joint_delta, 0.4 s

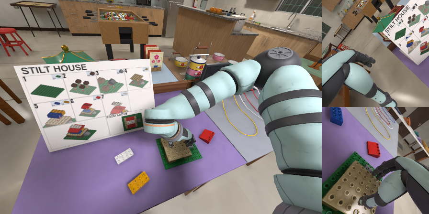R joints 118 59 -105 129 -126 124 -36, 398 -215 836, 0 -1 -100, -13 -99 1, 51, tips 13 7 105, 18 70 106, 3 71 105. L joints -44 110 111 112 145 -121 82, 395 337 1154, 0 0 -100, -100 0 0, 81, tips 13 10 103, 18 -89 104, 3 -90 105. Torso joints 134. Base. Head -21 29. Camera 224 -32 1243, 65 -31 -69, -34 -93 10

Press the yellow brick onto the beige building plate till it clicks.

R526446539515530519513529t500482499i500517499m500519500 L499499499500499502498500 B500500500 E501500
